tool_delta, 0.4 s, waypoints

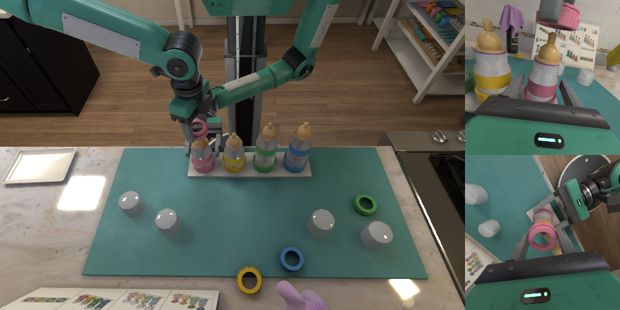R -104 492 455, 0 100 0, 39 0 92, 58. L -102 601 461, -1 3 -100, -100 0 1, 76. Base. Camera 668, -2 80 60, 100 2 0

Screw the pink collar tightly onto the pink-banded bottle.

R500500500500500500492 L500500509500500500500 B500500500
